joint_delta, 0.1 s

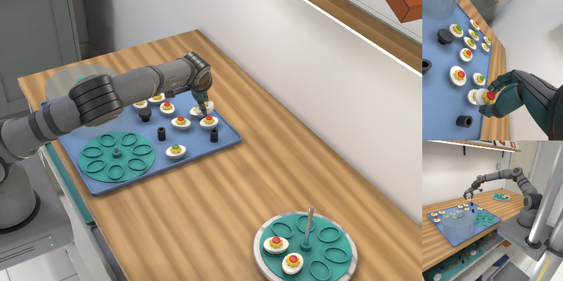R joints 30 58 57 77 -28 35 -52, 620 117 101, 19 -9 -98, 44 90 1, 33, tips 13 15 105, 20 61 106, 6 60 106. Torso joints 587. Base. Camera 29 -991 1021, 37 67 -64, 88 -48 0

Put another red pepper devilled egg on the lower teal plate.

R586466500547500484534497t500503500i500500500m500499499 B500500500
